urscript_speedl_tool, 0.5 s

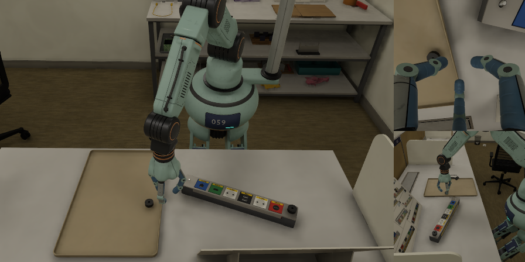R -82 780 689, 0 100 0, 76 0 -65, 42, tips 0 -29 146, 25 14 147, -25 14 146. Base. Camera 855, 1 62 79, 100 -2 0

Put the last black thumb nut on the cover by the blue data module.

speedl(in_tool([-0.054, -0.087, 0.043, -0.01, 0.01, -0.38]), a=5)
rq_move(180)
set_thumb([0.000, 0.000, 0.000])
set_index([0.000, 0.000, 0.000])
set_middle([0.000, 0.000, 0.000])
set_base([0.000, 0.000, 0.000])
